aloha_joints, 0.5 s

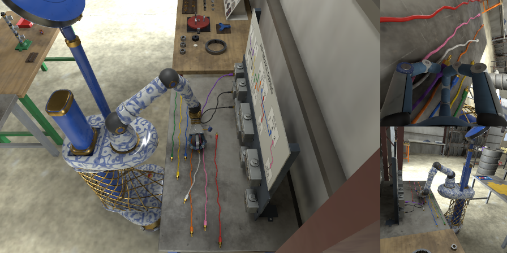R joints -29 56 2 105 124 -64 42, 456 23 26, 7 -80 -59, -83 -38 40, 7, tips 0 -15 132, 6 4 127, -7 10 131. Torso joints 572. Base. Camera 475 -745 1305, -4 59 -81, 100 3 -3
[-0.508, 0.979, 0.033, 1.833, 2.168, -1.124, 0.726, 0.05, 0.000, -0.015, 0.132, 0.006, 0.004, 0.127, -0.007, 0.010, 0.131, 0.572, 0.000, 0.000, 0.000]

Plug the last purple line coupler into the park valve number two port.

[-0.511, 0.983, 0.033, 1.822, 2.174, -1.145, 0.713, 0.00, 0.000, -0.009, 0.129, 0.007, 0.004, 0.129, -0.003, 0.002, 0.127, 0.572, 0.000, 0.000, 0.000]
